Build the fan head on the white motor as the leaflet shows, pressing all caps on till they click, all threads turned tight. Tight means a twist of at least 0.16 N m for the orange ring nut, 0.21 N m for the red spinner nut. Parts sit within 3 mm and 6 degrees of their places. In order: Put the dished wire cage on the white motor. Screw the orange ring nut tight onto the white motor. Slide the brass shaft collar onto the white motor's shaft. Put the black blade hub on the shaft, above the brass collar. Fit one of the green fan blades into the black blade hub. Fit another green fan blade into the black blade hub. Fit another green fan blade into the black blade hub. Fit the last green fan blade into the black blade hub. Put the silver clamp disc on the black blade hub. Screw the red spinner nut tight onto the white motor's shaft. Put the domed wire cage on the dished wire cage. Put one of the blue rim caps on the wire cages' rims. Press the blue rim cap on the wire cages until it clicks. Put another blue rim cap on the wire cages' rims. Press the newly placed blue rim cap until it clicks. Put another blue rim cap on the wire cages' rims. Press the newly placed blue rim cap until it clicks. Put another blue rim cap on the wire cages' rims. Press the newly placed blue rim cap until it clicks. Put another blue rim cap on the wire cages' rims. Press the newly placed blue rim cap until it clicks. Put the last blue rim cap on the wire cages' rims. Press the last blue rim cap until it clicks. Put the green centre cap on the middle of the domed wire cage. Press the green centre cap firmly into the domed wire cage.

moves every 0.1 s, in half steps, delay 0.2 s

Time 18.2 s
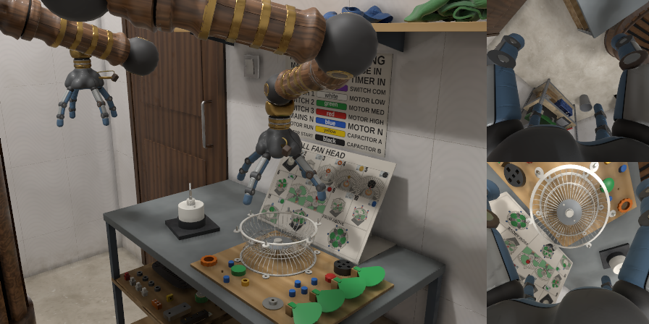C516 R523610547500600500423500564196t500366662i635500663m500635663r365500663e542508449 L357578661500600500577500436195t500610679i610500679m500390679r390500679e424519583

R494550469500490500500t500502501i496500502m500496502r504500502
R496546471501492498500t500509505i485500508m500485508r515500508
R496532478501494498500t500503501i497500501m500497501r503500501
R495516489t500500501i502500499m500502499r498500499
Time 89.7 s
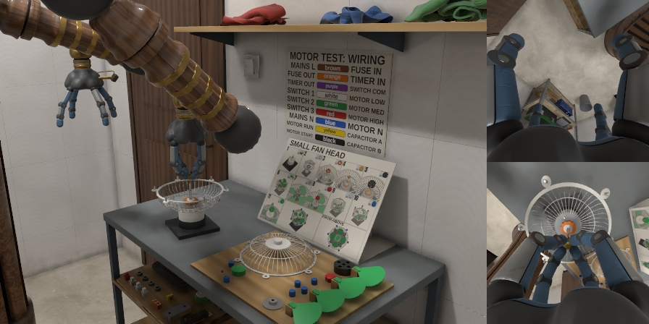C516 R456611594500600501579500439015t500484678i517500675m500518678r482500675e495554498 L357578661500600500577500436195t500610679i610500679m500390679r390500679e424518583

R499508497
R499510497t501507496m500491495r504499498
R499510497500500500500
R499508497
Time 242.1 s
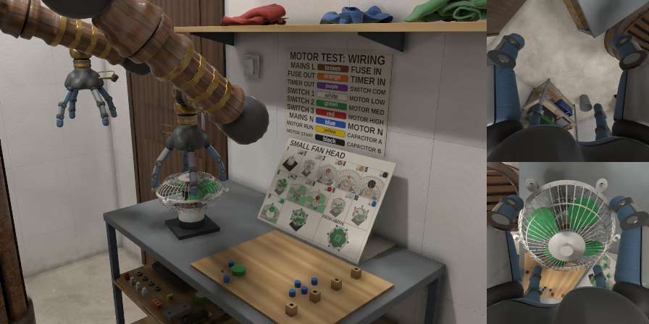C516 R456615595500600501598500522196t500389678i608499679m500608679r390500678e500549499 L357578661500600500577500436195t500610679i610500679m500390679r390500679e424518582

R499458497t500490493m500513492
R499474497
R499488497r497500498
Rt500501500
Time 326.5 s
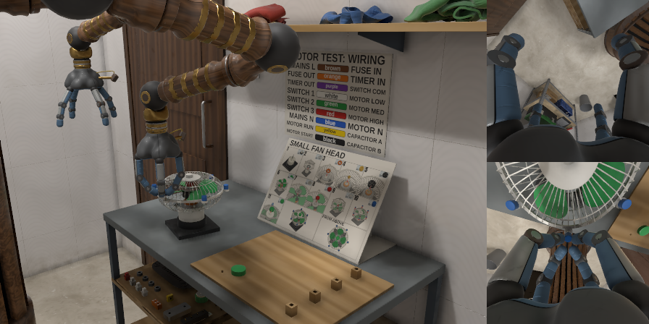C516 R438615567500600500521500402018t500479678i521502678m500516676r484500675e517511509 L357578661500600500577500436195t500610679i610500679m500390679r390500679e426475590

R499504497
R499504497
R499504497
R501504498
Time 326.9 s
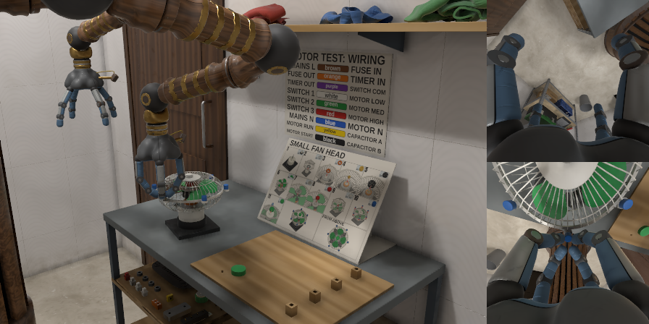C516 R438617566500600500521500402018t500479678i521502678m500516676r484500675e517511508 L357578661500600500577500436195t500610679i610500679m500390679r390500679e426475590

R501506498
R499506497
R499506497
R499506497
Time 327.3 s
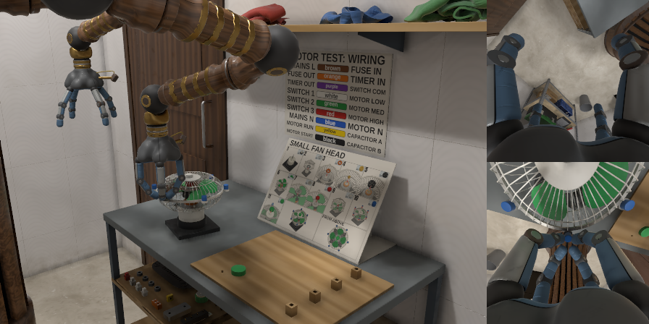C516 R438618566500600500521500402018t500479678i521502678m500516676r484500675e517512508 L357578661500600500577500436195t500610679i610500679m500390679r390500679e426475590

R499504497
R499502497
hold
hold
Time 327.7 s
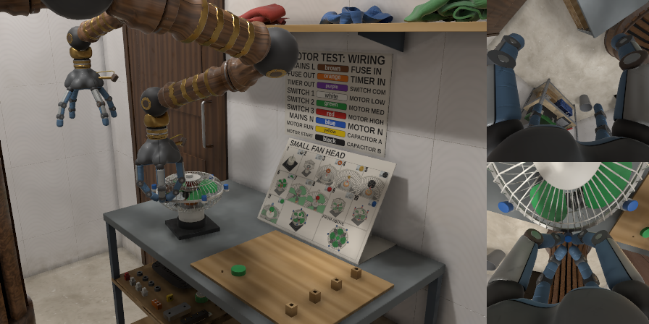C516 R438620566500600500521500402018t500479678i521502678m500516676r484500675e516513508 L357578661500600500577500436195t500610679i610500679m500390679r390500679e426475590

R501500496t500503499i497496499
R499500494t500501500i499499500
R499500494t500499500i501500500m500501500r499500500
R499500494t500499500i501500500m500502500r498500500
Rt500498499i502500499m500503500r497500500
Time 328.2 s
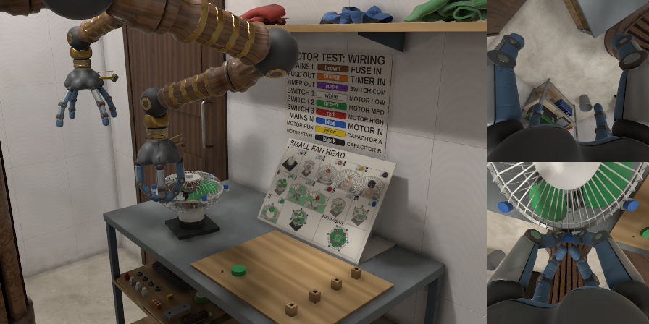C516 R438620566500600500521500402018t500479678i521502678m500516676r484500675e516513508 L357578661500600500577500436195t500610679i610500679m500390679r390500679e426475590

R499498494t500497499i503500499m500503500r497500500
R501492496t500494500i506499500m500508501r493500501
R501486498t500493501i507499501m500510502r490500502
R500480500i506498501m500509502r490500502
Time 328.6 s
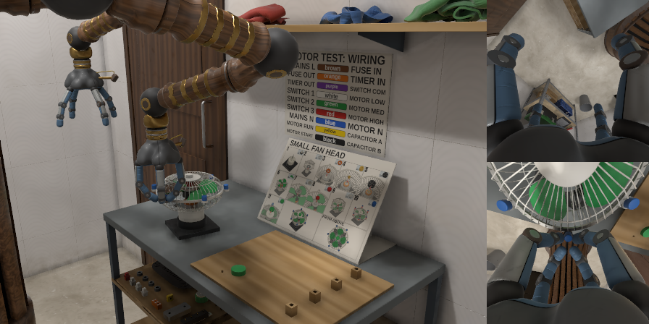C516 R438620566500600500521500402023t500477677i523502677m500518676r482500675e516513508 L357578661500600500577500436195t500610679i610500679m500390679r390500679e426475590

R502480497i503499501m500506502r493500502
R516484484m500504502r496500502
R529490471
R523500477
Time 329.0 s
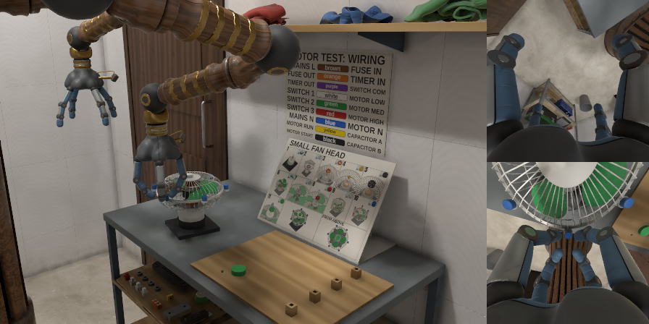C516 R438616566500600500521500402039t500470678i530501678m500528678r472500677e517511508 L357578661500600500577500436195t500610679i610500679m500390679r390500679e426475590

R508510488m500501500r499500500
R499514497
R498514499t500499501
R499518497
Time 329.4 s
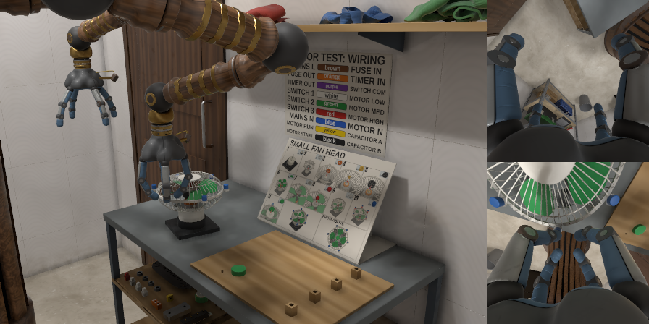C516 R442616562500600500521500402041t500470678i530501679m500530679r470500679e521511504 L357577661500600500577500436195t500610679i610500679m500390679r390500679e426475590

R501520496
R500520493t500495503
R501520491t500493504
Rt500491505
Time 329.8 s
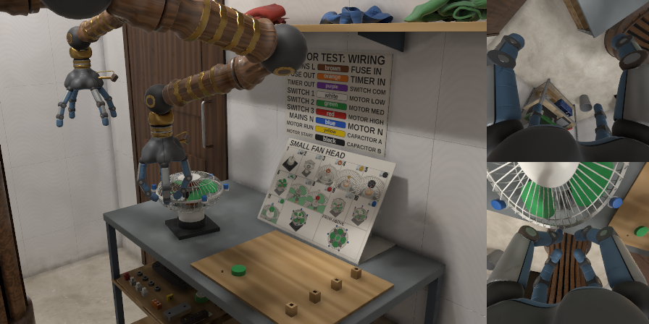C516 R442617563500600502521502402037t500474676i530501679m500531679r469500679e521512503 L357578661500600500577500436195t500610679i610500679m500390679r390500679e426475590

Rt500490506
Rt500489506
Rt500488507
Rt500484506i504499500m500503500r497500500
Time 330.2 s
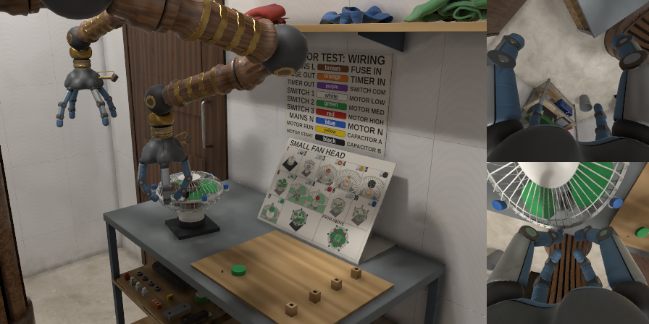C516 R442617563500600503521503402037t500474676i530501679m500531679r469500679e521512503 L357578661500600500577500436195t500610679i610500679m500390679r390500679e426475590

R500516493t500479506i507499500m500506500r494500500
R500512493t500477506
R501502496t500477506i504500500
R501490498t500478506
R506484494496502499500t500483505
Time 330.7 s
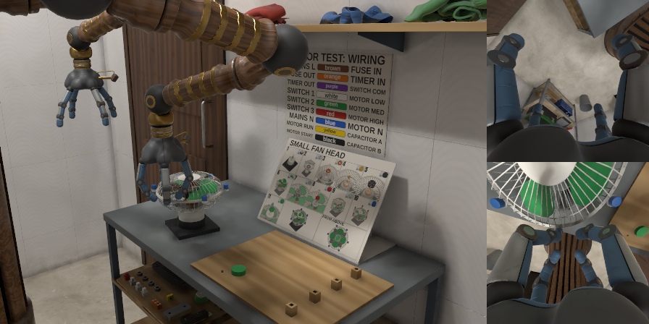C516 R442617562500600502521502402046t500469677i535500679m500535679r465500678e521512503 L357578661500600500577500436195t500610679i610500679m500390679r390500679e426475590

R513478487498508499500t500497501
R533484472498516499500t500502500e523488469
R552494455498524499500t500506499e534490448
R570510438500532500500t500510497e543502421
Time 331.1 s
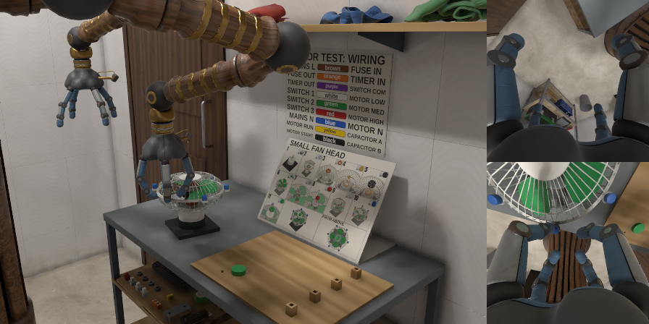C516 R443614561500600500519500402067t500450683i537500679m500537679r463500679e523510502 L357578661500600500577500436195t500610679i610500679m500390679r390500679e426475590

R580524426500538500500t500510497e547510401
R588540422500542500500
R589558420500544500500
R589570420500544500500
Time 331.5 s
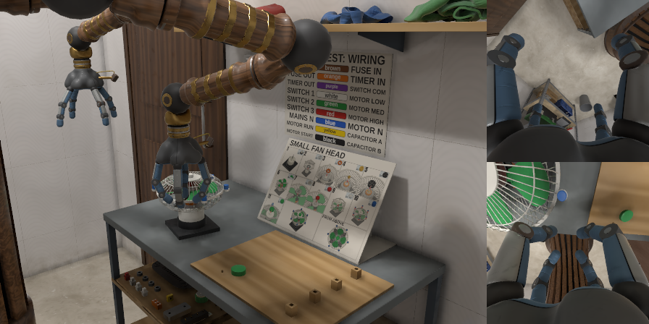C516 R458616549500600500496500400057t500460680i537500679m500537679r463500679e532510485 L357578661500600500577500436195t500610679i610500679m500390679r390500679e426474590

R589576420500544500500
R585576422500542500500
R579570428498538499500
R563558441498532499500
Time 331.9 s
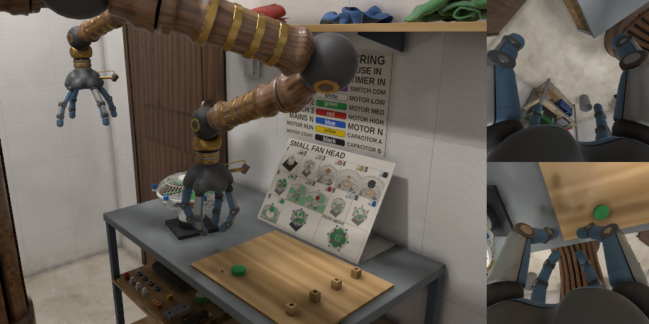C516 R478631533500600500463500407054t500463679i537500679m500537679r463500679e538517459 L357577661500600500577500436195t500610679i610500679m500390679r390500679e426474590

R549542458501524498500
R529526474501514498500
R512512486499506497500
R503502495
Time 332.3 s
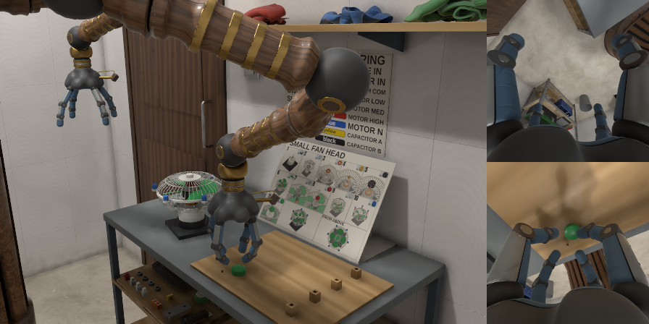C516 R493644520499600500442500419054t500463679i537500679m500537679r463500679e538522441 L357577661500600500577500436195t500610679i610500679m500390679r390500679e426474590

R501500498500502500500
hold
hold
R497500501
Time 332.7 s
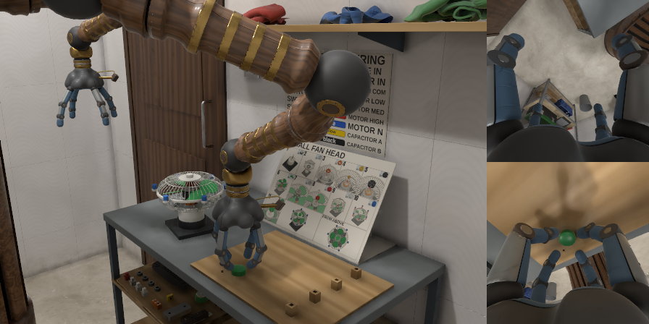C516 R495646518500600500439500421054t500463679i537500679m500537679r463500679e537522438 L357577661500600500577500436195t500610679i610500679m500390679r390500679e426475590

R497506501
R497512501
R496518499
R496520499
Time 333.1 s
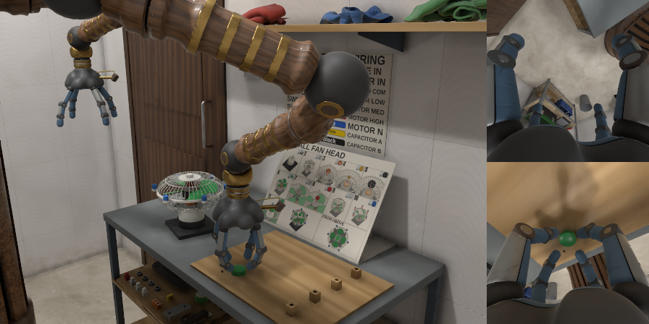C516 R495647518500600500439500421054t500463679i537500679m500537679r463500679e537523439 L357577661500600500577500436195t500610679i610500679m500390679r390500679e426475590

R497518498
R498514499
R498508499
hold
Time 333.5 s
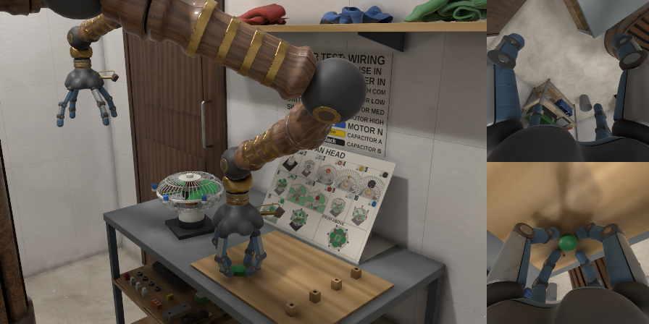C516 R495651518500600500439500421054t500463679i537500679m500537679r463500679e536525440 L357577661500600500577500436195t500610679i610500679m500390679r390500679e426475590

hold
Rt500503500i498500500m500497500r502500500
Rt500506500i495500500m500495500r504500500
Rm500495500r504500500
Rt500506500i495500500m500495500r504500500
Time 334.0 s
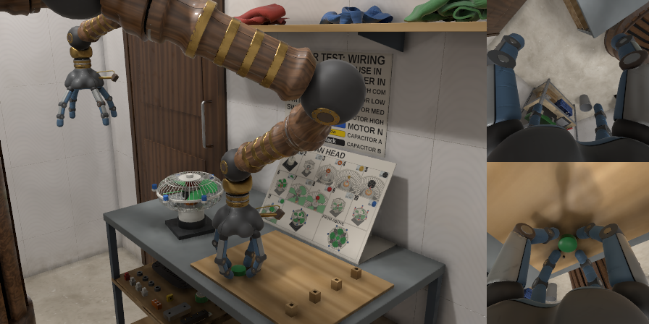C516 R495652519500600500439500421052t500464679i536500679m500536679r464500679e536526440 L357577661500600500577500436195t500610679i610500679m500390679r390500679e426475590

Rt500506500i495500500m500494500r505500500
Rt500506500i495500500
Rt500506500i495500500m500494500r505500500
Rt500501499i495500500m500499499r505500500
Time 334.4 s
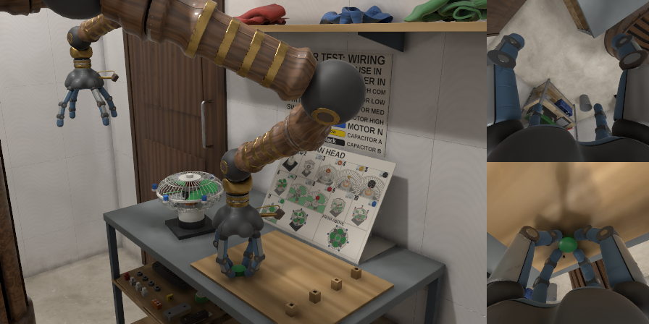C516 R495652519500600500439500421038t500472679i530500679m500529679r469500679e536526440 L357577661500600500577500436195t500610679i610500679m500390679r390500679e426475590

Ri499500500r505500500
Rt500506497i496500498m500493497r504500498
Rt500509497i492500496m500489496r507500496
Rt500511496i487500494m500485494r511500494
hold
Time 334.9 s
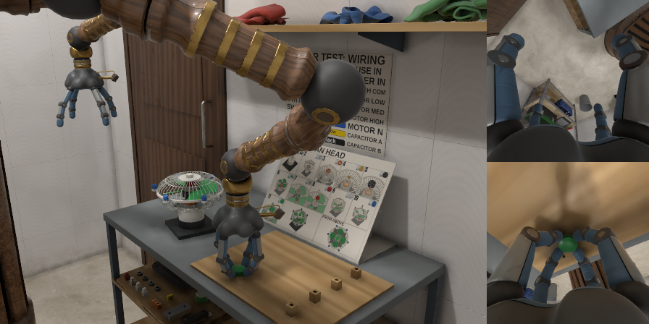C516 R495652519500600500439500421036t500473679i528500679m500529679r472500679e536526440 L357577661500600500577500436195t500610679i610500679m500390679r390500679e426475590

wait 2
R498494499
R497488501
R494470508
R488452518
R477432538
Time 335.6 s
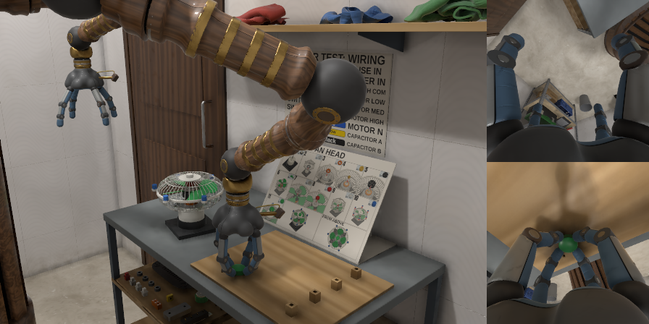C516 R495651519500600500439500421034t500474679i527500679m500528679r473500678e536526440 L357577661500600500577500436195t500610679i610500679m500390679r390500679e426475590

R466414562
R456404584
R448402600
R444400609
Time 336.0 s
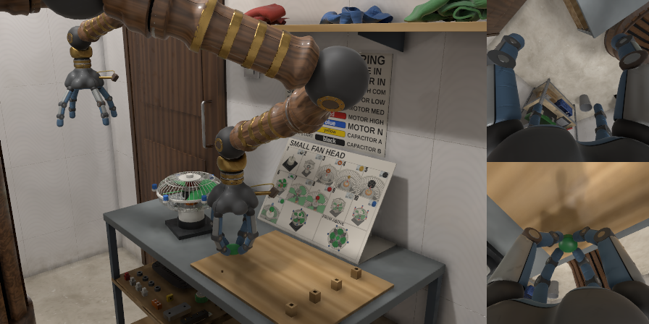C516 R491636527500600501439500421034t500474679i527500679m500528679r473500678e538520446 L357577661500600500577500436195t500610679i610500679m500390679r390500679e426475590

R443400611
R441404610
R441412610
R441430610
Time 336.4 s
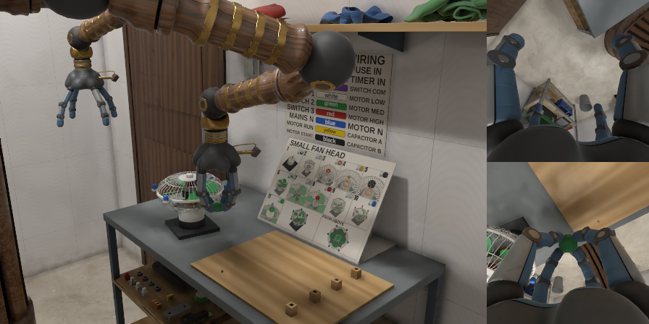C516 R479615550500600500439500421034t500474679i527500679m500528679r473500678e537514468 L357578661500600500577500436195t500610679i610500679m500390679r390500679e426475590

R444452609
R446474606e447490604
R449490598
R458500580
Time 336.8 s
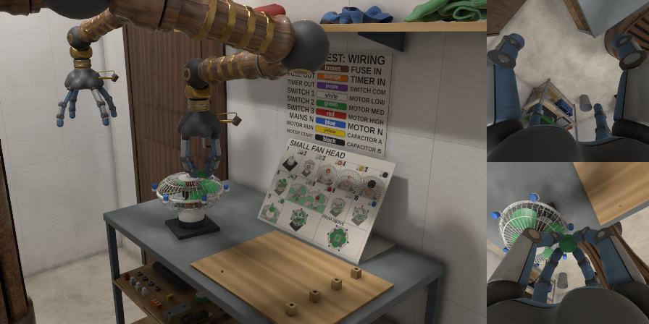C516 R466600574500600499439500421034t500474679i527500679m500528679r473500678e528510492 L357578661500600500577500436195t500610679i610500679m500390679r390500679e426474590

R468506558
R482506534
R493504514
hold
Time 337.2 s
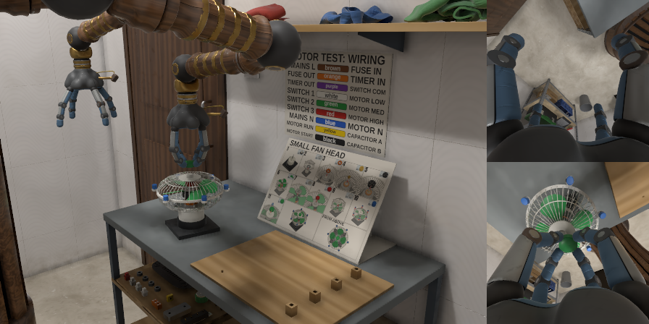C516 R456599592500600499439499421034t500474679i527500679m500528679r473500678e517510509 L357578661500600500577500436195t500610679i610500679m500390679r390500679e426474590

R499500497
hold
hold
hold
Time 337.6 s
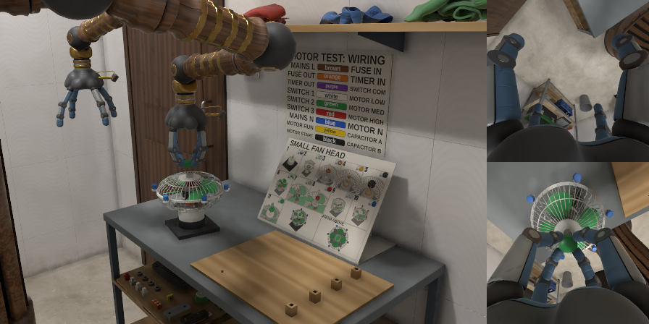C516 R455600594500600500439500421034t500474679i527500679m500528679r473500678e515510511 L357578661500600500577500436195t500610679i610500679m500390679r390500679e426474590

hold
R503500495
hold
R502498494
